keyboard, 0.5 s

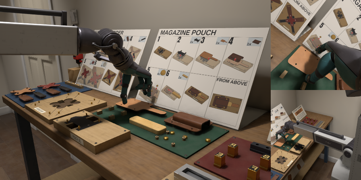R -11 261 832, 0 100 0, 73 0 68, 91, tips 15 -6 122, 24 100 120, 6 100 123, -9 31 78, -18 32 70. Base. Camera 306, -2 28 96, 100 6 0

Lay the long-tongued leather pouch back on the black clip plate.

> a1 f9
